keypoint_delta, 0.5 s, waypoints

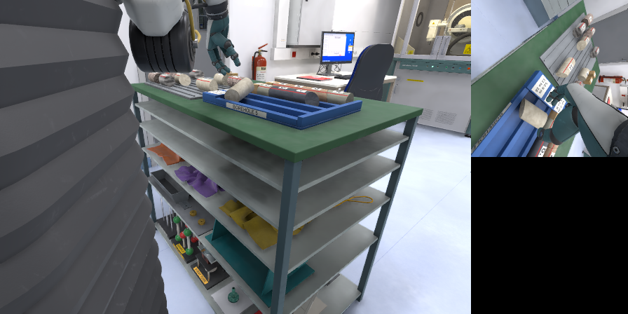R -15 61 802, 55 83 -5, -48 37 79, 57, tips 15 11 124, 24 83 125, 6 83 125, -10 40 66, -21 39 60. Base. Camera 1060, 0 41 91, 100 -1 0

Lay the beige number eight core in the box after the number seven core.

R522557497502499497498502504t500500500r500500499l500500499 B500500500
